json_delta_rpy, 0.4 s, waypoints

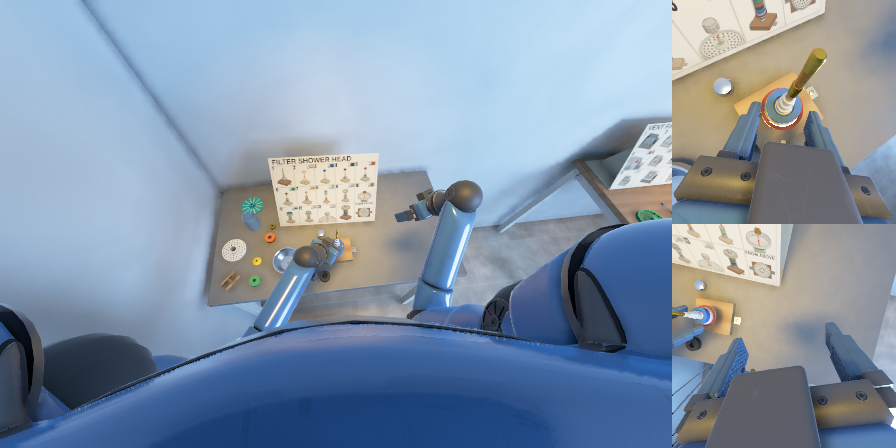R 458 -300 275, 41 15 -90, 34 -94 0, 94. L 444 -44 95, 46 -41 -79, -66 -75 0, 54. Base. Camera 96 -9 905, 48 -6 -88, -12 -99 0

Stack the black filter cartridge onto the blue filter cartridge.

{"right": {"position": {"x": -0.9, "y": 0.6, "z": -0.2}}, "left": {"position": {"x": -65.9, "y": 38.2, "z": -20.0}, "rotation": {"roll": 0.5, "pitch": -0.1, "yaw": 0.5}, "grip": 0.69}, "base": {"forward": -0.2, "left": -0.3, "turn_left": 0.0}}
